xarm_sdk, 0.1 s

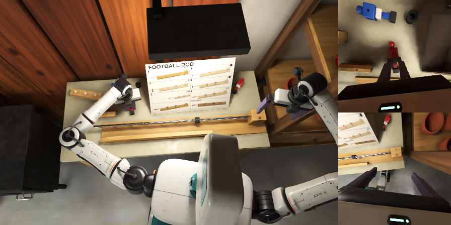R 414 -258 303, 0 0 -100, 0 -100 0, 128. L 426 398 15, 0 1 -100, 44 -90 -1, 23. Base. Camera 9 108 1216, 33 6 -94, 19 -98 0
right.set_servo_cartesian([414.1, -257.5, 303.0, -179.9, -0.1, 0.0])
right.set_gripper_position(850)
left.set_servo_cartesian([425.9, 397.9, 15.5, -179.6, 0.0, 25.8])
left.set_gripper_position(153)
base.move(0.0, 0.0, 0.0)

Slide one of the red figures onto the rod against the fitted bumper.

right.set_servo_cartesian([414.1, -257.6, 303.0, -179.9, -0.1, 0.0])
left.set_servo_cartesian([426.3, 397.9, 42.4, -180.1, 0.0, 25.8])
left.set_gripper_position(68)
base.move(-0.2, 0.0, 0.0)
